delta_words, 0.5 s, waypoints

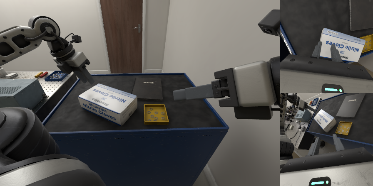R 98 143 201, -61 55 56, 78 32 53, 42. L -214 236 434, 25 93 26, 89 -11 -45, 30. Camera 1312, 0 57 82, 100 0 0

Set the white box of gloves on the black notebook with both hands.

R left 68 down 62 away 78 tipnear 2 cw 15 tipleft 7 close 36 L left 46 down 5 away 21 tipaway 1 cw 4 tipright 5 close 30
